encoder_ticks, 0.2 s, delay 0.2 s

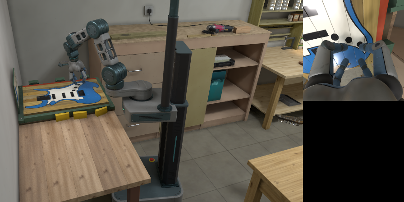R joints -9 48 18 113 18 47 80, 451 -258 929, -12 -17 -98, -66 -72 21, 50, tips 0 -35 157, 35 0 157, 0 34 157, -35 0 157. Torso joints 591. Base. Camera 286 1529 1770, -17 -86 -49, -99 16 6
1945,2598,2249,3333,2248,2583,2955,50,0,-35,157,35,0,157,0,34,157,-35,0,157,591,0,0,2048

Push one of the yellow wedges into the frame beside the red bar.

1916,2545,2203,3436,2309,2539,2658,51,0,-35,157,35,0,157,0,34,157,-35,0,157,591,0,0,2048
